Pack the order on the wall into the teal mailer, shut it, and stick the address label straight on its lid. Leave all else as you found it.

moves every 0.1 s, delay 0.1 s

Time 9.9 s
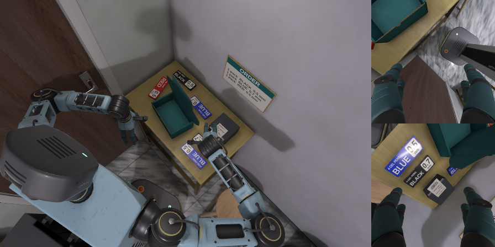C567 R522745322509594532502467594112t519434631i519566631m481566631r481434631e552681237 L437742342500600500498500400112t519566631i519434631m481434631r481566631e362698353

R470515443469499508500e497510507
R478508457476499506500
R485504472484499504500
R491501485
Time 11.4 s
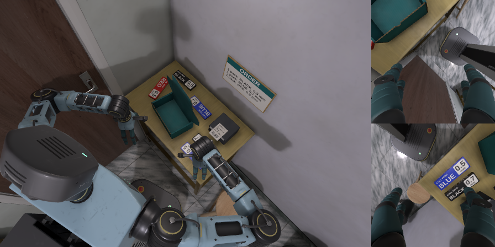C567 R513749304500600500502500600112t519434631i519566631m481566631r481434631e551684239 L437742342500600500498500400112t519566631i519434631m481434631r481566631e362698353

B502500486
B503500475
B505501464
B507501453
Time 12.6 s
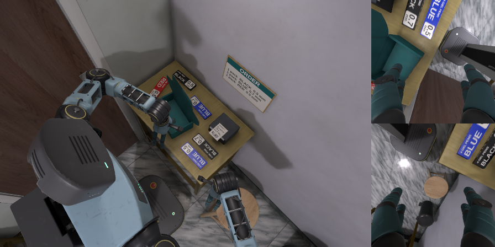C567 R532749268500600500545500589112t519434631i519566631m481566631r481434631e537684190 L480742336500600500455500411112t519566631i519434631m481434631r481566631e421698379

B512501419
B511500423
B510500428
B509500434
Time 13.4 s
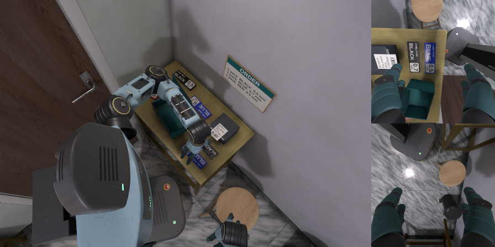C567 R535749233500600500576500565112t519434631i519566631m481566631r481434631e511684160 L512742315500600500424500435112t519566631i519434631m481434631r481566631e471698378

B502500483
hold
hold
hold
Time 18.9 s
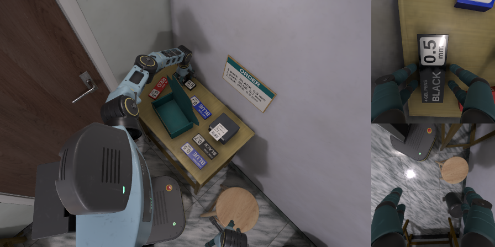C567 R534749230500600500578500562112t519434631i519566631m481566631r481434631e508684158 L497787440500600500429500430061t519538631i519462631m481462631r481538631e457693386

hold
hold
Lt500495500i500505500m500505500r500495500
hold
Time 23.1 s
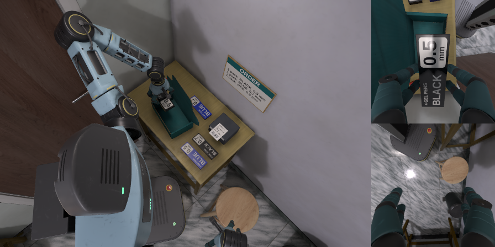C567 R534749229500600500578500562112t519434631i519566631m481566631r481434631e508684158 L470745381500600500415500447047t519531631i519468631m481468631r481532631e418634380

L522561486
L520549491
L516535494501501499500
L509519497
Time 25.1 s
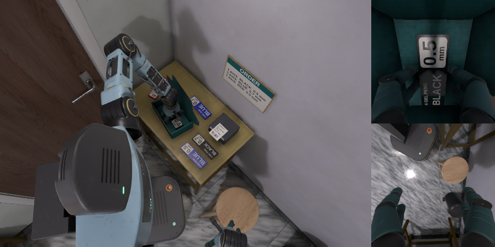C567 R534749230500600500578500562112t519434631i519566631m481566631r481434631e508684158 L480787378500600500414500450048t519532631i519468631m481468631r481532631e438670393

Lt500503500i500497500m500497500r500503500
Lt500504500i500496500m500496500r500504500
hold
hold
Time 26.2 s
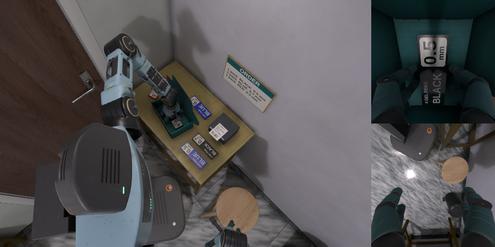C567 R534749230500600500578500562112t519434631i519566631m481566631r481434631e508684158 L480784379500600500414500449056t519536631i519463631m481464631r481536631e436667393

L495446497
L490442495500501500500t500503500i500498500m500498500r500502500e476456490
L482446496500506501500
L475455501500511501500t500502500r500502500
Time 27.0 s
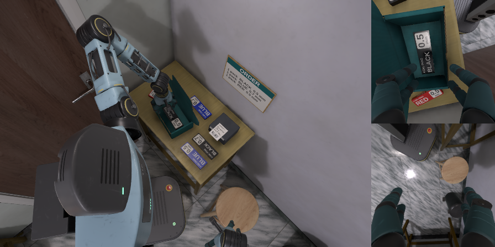C567 R534749229500600500578500562112t519434631i519566631m481566631r481434631e508684158 L469758382500600500405500467061t519538631i519462631m481462631r481538631e424641386

L473509543500523500500
L473511543500524500500
L474512543501524500500
L474513543501524500500
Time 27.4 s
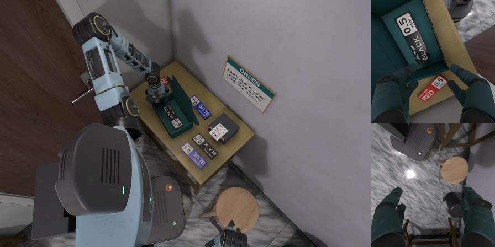C567 R534749230500600500578500562112t519434631i519566631m481566631r481434631e508684158 L461761396500600499400500493061t519538631i519462631m481462631r481538631e424640385

L477515542501524500500
L479517541501525500500
L485521539501525500500
L491523538501524500500
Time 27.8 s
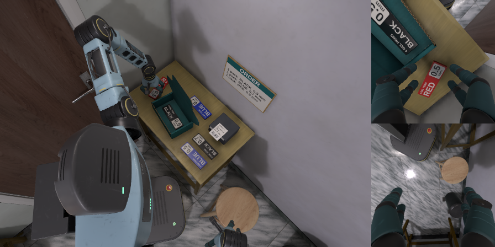C567 R534749230500600500578500562112t519434631i519566631m481566631r481434631e508684158 L453767410500600500402500521061t519538631i519462631m481462631r481538631e423646387

L504522536501524500500
L515518534501523500500
L521513527501519500500
L520507520501513500500
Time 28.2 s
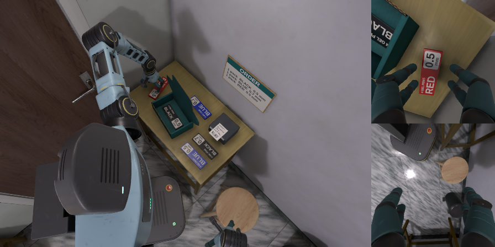C567 R534749230500600500578500562112t519434631i519566631m481566631r481434631e508684158 L455774422501600499411501546061t519538631i519462631m481462631r481538631e427657391

L513503511501507500500
L506500504
hold
hold
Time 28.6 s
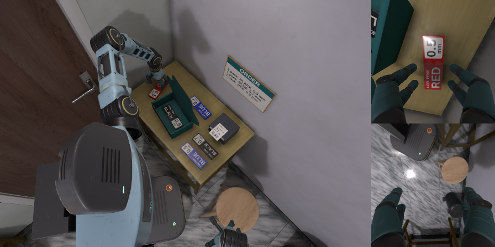C567 R534749230500600500578500562112t519434631i519566631m481566631r481434631e508684158 L460775426500600500415500553061t519538631i519462631m481462631r481538631e429659391

hold
hold
L499504499500501500500
L499510499
L498518500
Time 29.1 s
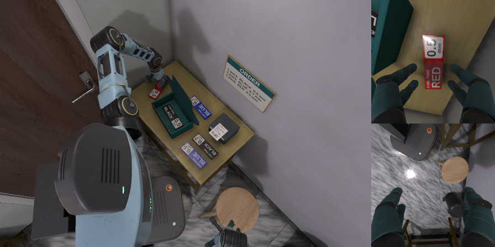C567 R534749230500600500578500562112t519434631i519566631m481566631r481434631e508684158 L460776426500600500416500554061t519538631i519462631m481462631r481538631e429660392

L498522500500500501500
L498523500
L499522499
L500519499
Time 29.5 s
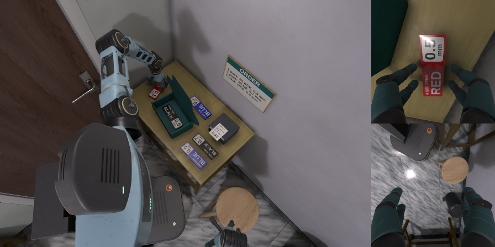C567 R534749230500600500578500562112t519434631i519566631m481566631r481434631e508684158 L459783427499600500416500554061t519538631i519462631m481462631r481538631e433666392

L499515499
L499509499
hold
hold
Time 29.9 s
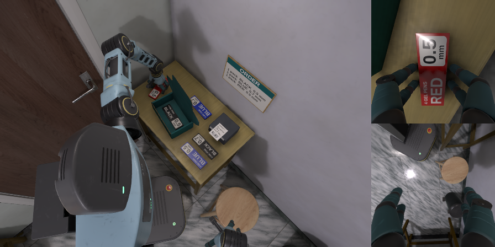C567 R534749230500600500578500562112t519434631i519566631m481566631r481434631e508684158 L459788427499600500416500554061t519538631i519462631m481462631r481538631e435669393

Lt500495500i500505500m500505500r500495500
hold
Lt500495500r500495500
Lt500495500i500505500m500505500r500495500
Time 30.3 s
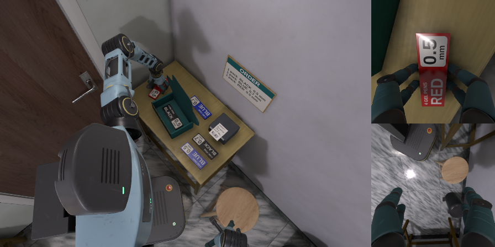C567 R534749230500600500578500562112t519434631i519566631m481566631r481434631e508684158 L459788427500600500416500554053t519534631i519465631m481465631r481534631e435669393

Lt500495500i500505500m500505500r500495500
Lt500495500i500505500m500505500r500495500
Lt500499500i500502500m500502500r500498500
Lt500496500i500508499m500508499r500493499
Lt500495499i500510498m500510498r500491498
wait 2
L499495500m500508499
L499489500r500492499
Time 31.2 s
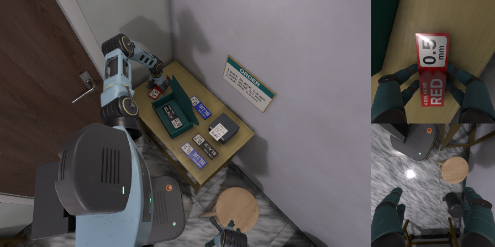C567 R534749230500600500578500562112t519434631i519566631m481566631r481434631e508684158 L459788427499600500416500554047t519531631i519467631m481467631r481531631e435669393

L499484500
L499483499
L500488498
L500493499
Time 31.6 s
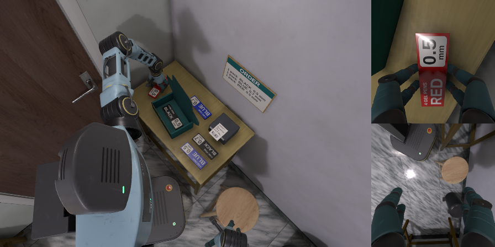C567 R534749230500600500578500562112t519434631i519566631m481566631r481434631e508684158 L459784427499600500416499554047t519531631i519467631m481467631r481531631e433665392

hold
hold
L499499499
hold
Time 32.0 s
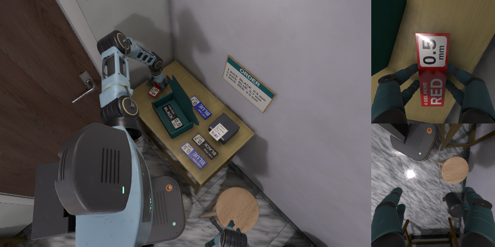C567 R534749230500600500578500562112t519434631i519566631m481566631r481434631e508684158 L459783427499600500416500554047t519531631i519467631m481467631r481531631e433665392

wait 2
R499501499e500496501 L499500499e503499500
Re500493502 Le505498501
Re500490502 Le508497501
Re499488502 Le510497501
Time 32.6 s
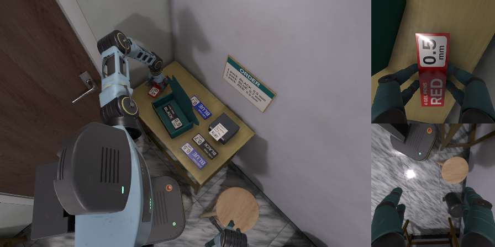C567 R534749230500600500578500562112t519434631i519566631m481566631r481434631e508682159 L459783427499600500416500554047t519531631i519467631m481467631r481531631e434664393

Re499487503 Le512496501
Re499485503 Le514496500
Re499483504 Le515496499
Re500482504 Le515497498
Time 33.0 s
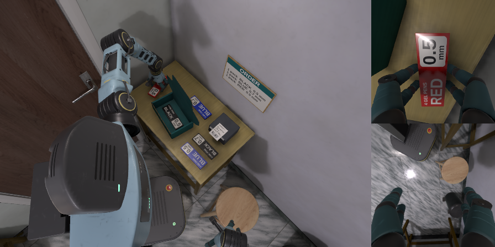C567 R534749230500600500578500562112t519434631i519566631m481566631r481434631e508678160 L459783427499600500416500554047t519531631i519467631m481467631r481531631e438663393

Re500482505 Le514498497
Re500483505 Le514499496
Re499483505 Le513500495
Re500483505 Le512501493
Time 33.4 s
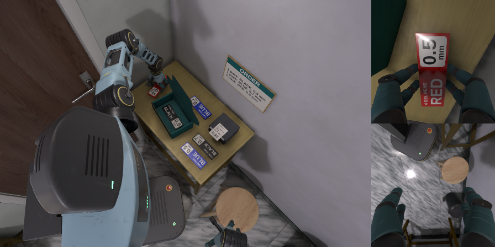C567 R534749230500600500578500562112t519434631i519566631m481566631r481434631e508672161 L459783427499600499416500554047t519531631i519467631m481467631r481531631e443662391

Re500484505 Le510502492
Re500486505 L499499499e509502492
R499499499e499488504 Le507502492
R499499499e499491504 Le505502493
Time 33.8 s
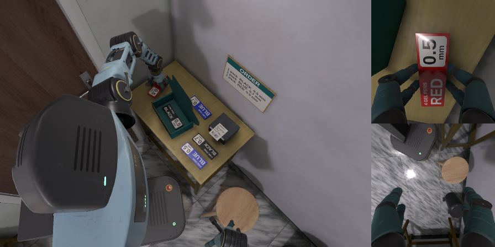C567 R534749230500600500578500562112t519434631i519566631m481566631r481434631e508667163 L459783427499600500416500554047t519531631i519467631m481467631r481531631e446663389

Re499493502 L499498499
hold
hold
R499499499
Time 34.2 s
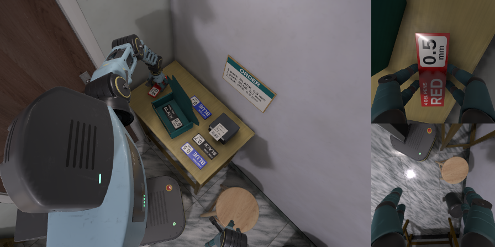C567 R534749230500600500578500562112t519434631i519566631m481566631r481434631e508665164 L459783427499600500416500554047t519531631i519467631m481467631r481531631e447663387

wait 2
L495493497500497500500
L491485494500493500500
L484472488501487500500
L481462482500482500500
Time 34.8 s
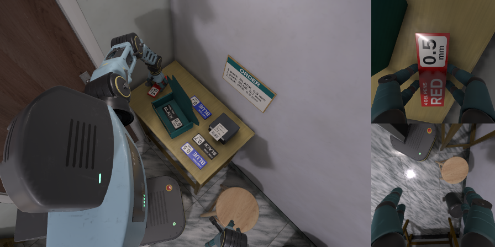C567 R534749230500600500578500562112t519434631i519566631m481566631r481434631e508665164 L458780426499600500414499550047t519531631i519467631m481467631r481531631e444657390

L483456475500478499500
L490458469500476499500
L501467463500475499500
L511477458499475500500
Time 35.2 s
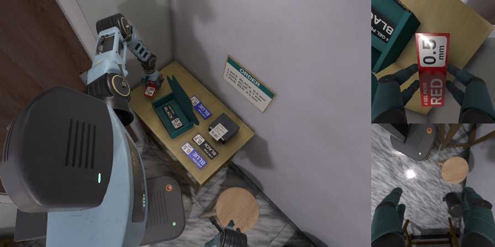C567 R534749230500600500578500562112t519434631i519566631m481566631r481434631e508665164 L453767418500600501404499528047t519531631i519467631m481467631r481531631e435640393

L519486455499475500500
L523492454499475500500
L526496453500475499500
L526498453500475499500
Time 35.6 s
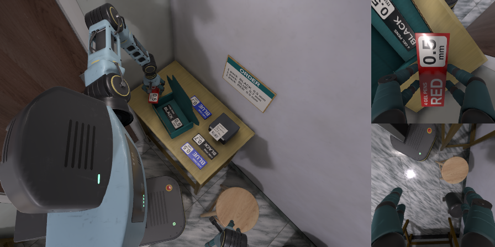C567 R534749230500600500578500562112t519434631i519566631m481566631r481434631e508665164 L458763404499600500400499500047t519531631i519467631m481467631r481531631e433637392

L527500453500474499500
L529501454500474499500
L532502456500475500500
L533503460500476500500
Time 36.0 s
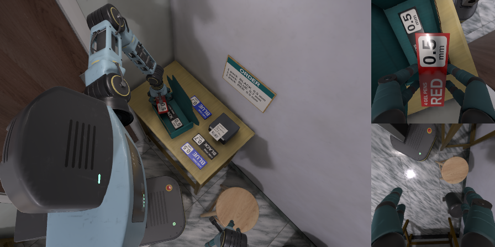C567 R534749230500600500578500562112t519434631i519566631m481566631r481434631e508665164 L468763389500600500404500471047t519531631i519467631m481467631r481531631e436640393

L530504468500480500500
L523504477500485499500
L514503487500491499500
L506501494
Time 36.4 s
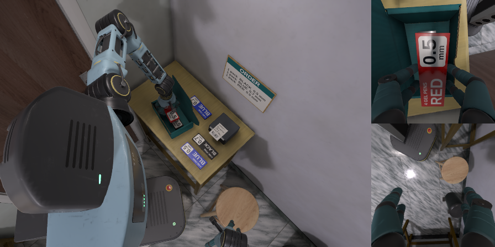C567 R534749230500600500578500562112t519434631i519566631m481566631r481434631e508665164 L477765379500600501413500451047t519531631i519467631m481467631r481531631e440645393

hold
hold
hold
hold
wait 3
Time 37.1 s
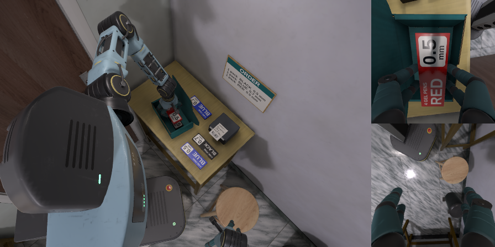C567 R534749230500600500578500562112t519434631i519566631m481566631r481434631e508665164 L478765378500600500414500449047t519531631i519467631m481467631r481531631e440645393

L501507500
L503516501500499500500
L504528501
L503536501
L501537500
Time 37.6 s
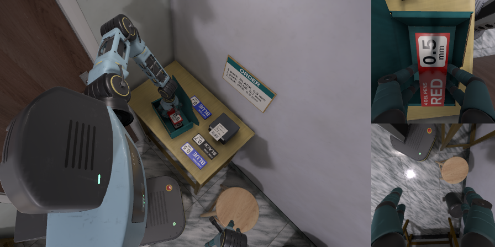C567 R534749230500600500578500562112t519434631i519566631m481566631r481434631e508665164 L479771379500600500414500449047t519531631i519467631m481467631r481531631e444651392

L500533499500500500500
L499526499
L499519499t500496499i500506499m500506499r500494499
L499511499t500499500i500502500m500502500r500498500
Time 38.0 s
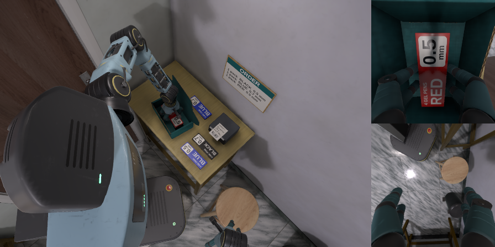C567 R534749230500600500578500562112t519434631i519566631m481566631r481434631e508665164 L479782379500600500414499449047t519531631i519467631m481467631r481531631e448659389

Lt500501500i500499500m500499500r500501500
Lt500503500i500497500m500497500r500503500
Lt500504500i500496500m500496500r500504500
hold
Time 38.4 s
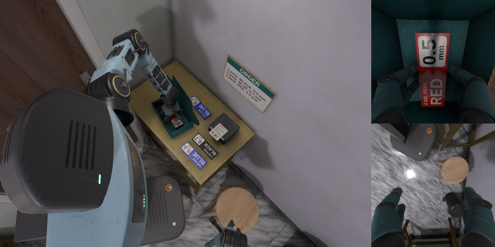C567 R534749230500600500578500562112t519434631i519566631m481566631r481434631e508665164 L479784379500600500414500449052t519533631i519465631m481465631r481533631e449660389

Lt500503500i500499500m500499500r500503500
hold
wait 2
L500491500
L499482500
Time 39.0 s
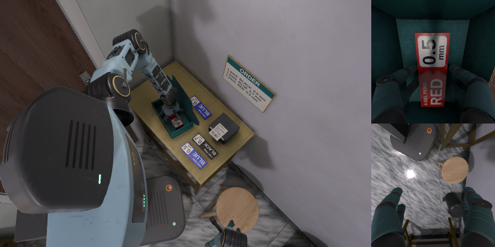C567 R534749230500600500578500562112t519434631i519566631m481566631r481434631e508665164 L479784379500600500414500449057t519536631i519463631m481463631r481536631e448659389

L498467499
L496454497t500502500i500498500m500498500r500502500
L491444493
L486438490t500502500r500502500
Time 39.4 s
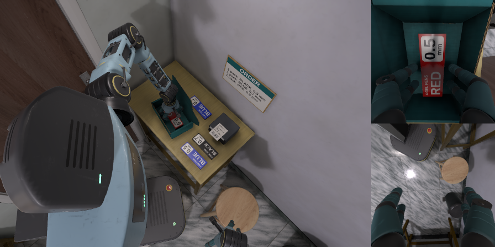C567 R534749230500600500578500562112t519434631i519566631m481566631r481434631e508665164 L479773378500600500414500449058t519537631i519463631m481463631r481537631e443649392

L482435486
L481433485
L486432486
L493431490
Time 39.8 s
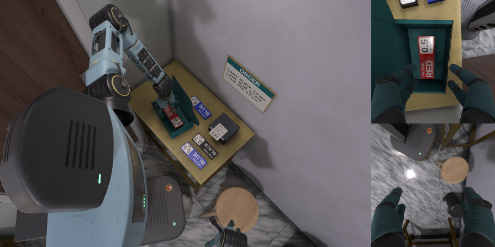C567 R534749230500600500578500562112t519434631i519566631m481566631r481434631e508665164 L474752375500600501414500449061t519538631i519462631m481462631r481538631e432632392

L502431494e468457486
L509431499
L519435505
L528440511
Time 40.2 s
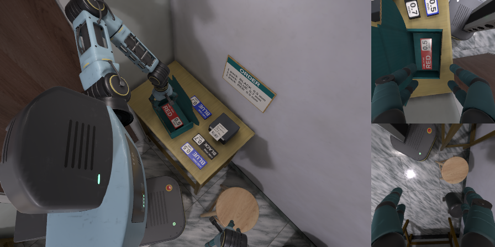C567 R534749230500600500578500562112t519434631i519566631m481566631r481434631e508665164 L475729373500600501414500449061t519538631i519461631m481462631r481538631e422619387

L540451519
L549463525499499500500
L556478529
L560490531500498500500
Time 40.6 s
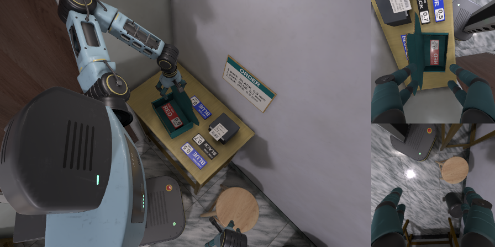C567 R534749229500600500578500562112t519434631i519566631m481566631r481434631e508665164 L488713380500600500414500448061t519538631i519461631m481462631r481538631e424621389

L560504531500498500500
L557516529
L550532525501498499500
L541546520501497499500
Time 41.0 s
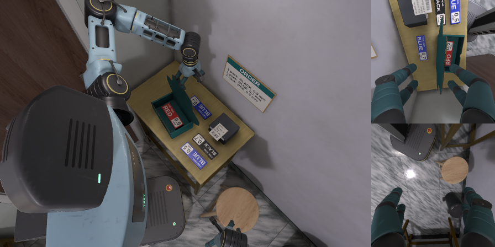C567 R534749230500600500578500562112t519434631i519566631m481566631r481434631e508665164 L507715390499600499415498447061t519538631i519461631m481462631r481538631e438634393

L529558513501497499500
L519565508501497499500
L510569503501497499500
L504570501501497499500
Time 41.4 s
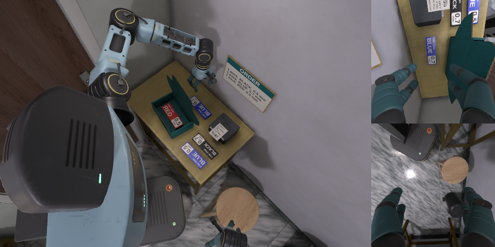C567 R534749230500600500578500562112t519434631i519566631m481566631r481434631e508665164 L517734395499600499417498444061t519538631i519461631m481462631r481538631e450648392

L501571498501497499500e524534489
L499571497501497499500
L498569497501497499500
L497566497501497499500
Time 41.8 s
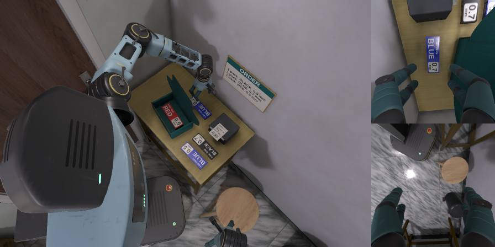C567 R534749230500600500578500562112t519434631i519566631m481566631r481434631e508665164 L519757394499600499419499441061t519538631i519461631m481462631r481538631e457659388

L496554497
L496539497
L497522498
hold
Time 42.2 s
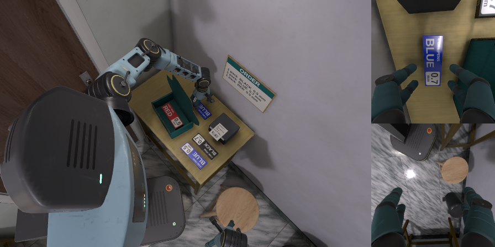C567 R534749230500600500578500562112t519434631i519566631m481566631r481434631e508665164 L518774394499600499421499439061t519538631i519461631m481462631r481538631e462668383

hold
hold
hold
Le504498500
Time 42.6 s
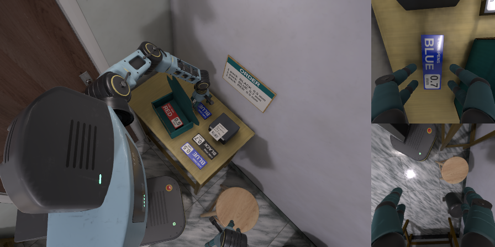C567 R534749230500600500578500562112t519434631i519566631m481566631r481434631e508665164 L518776394500600500421500439061t519538631i519461631m481462631r481538631e462669382

Le508494501
Le511490502
Le513489502
Le513489502
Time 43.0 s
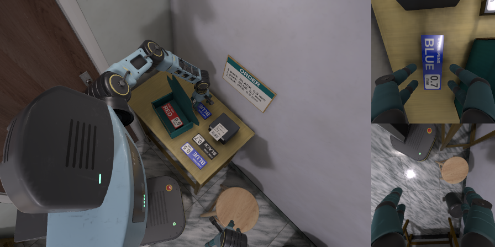C567 R534749230500600500578500562112t519434631i519566631m481566631r481434631e508665164 L518776394500600500421500439061t519538631i519461631m481462631r481538631e465666383

Le513490501
hold
R499499499 L499499499500499500500
hold
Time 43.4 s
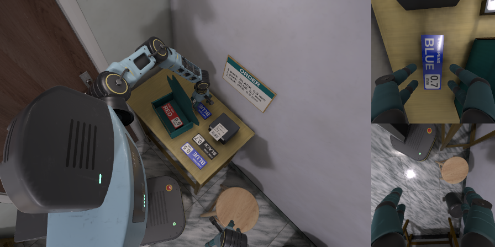C567 R534749230500600500578500562112t519434631i519566631m481566631r481434631e508665164 L518776394500600500421500439061t519538631i519461631m481462631r481538631e468663383

L499499499
hold
hold
L499504499
L499510499
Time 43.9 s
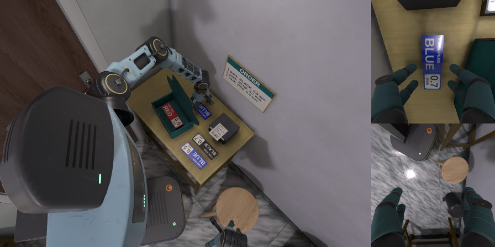C567 R534749230500600500578500562112t519434631i519566631m481566631r481434631e508665164 L518776394500600500421500438061t519538631i519461631m481462631r481538631e468663383

L499517499501501500500
L500522500
L500523500
L500522499
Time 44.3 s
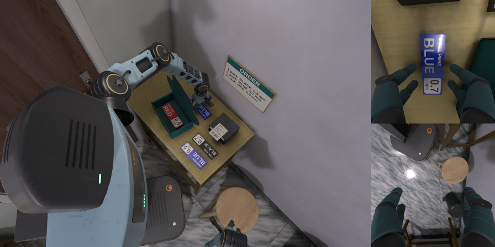C567 R534749230500600500578500562112t519434631i519566631m481566631r481434631e508665164 L518782394500600500421500439061t519538631i519461631m481462631r481538631e471669379

L499518499
L499515499
L499509499500500500500
hold
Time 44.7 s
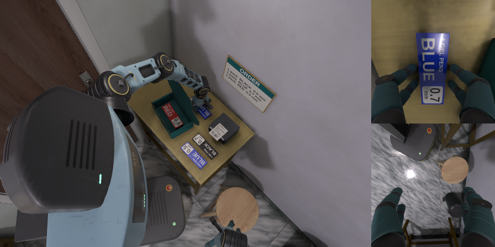C567 R534749230500600500578500562112t519434631i519566631m481566631r481434631e508665164 L518788394500600500421500439061t519538631i519461631m481462631r481538631e473674374

hold
L499500499t500495500i500505500m500505500r500495500
hold
Lt500495500r500495500
